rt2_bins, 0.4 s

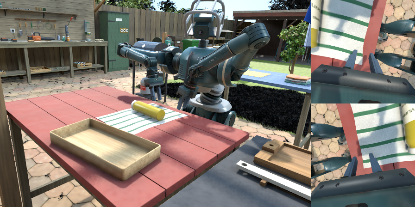R 298 -95 841, 2 31 -95, 100 -1 2, 36. L 294 87 839, 0 -31 -95, -100 1 -1, 36. Base. Camera 1216 791 1222, -68 -66 -31, -71 71 4

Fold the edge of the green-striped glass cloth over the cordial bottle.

0 129 128 107 128 128 128 172 132 128 110 128 128 128 172 128 128 128
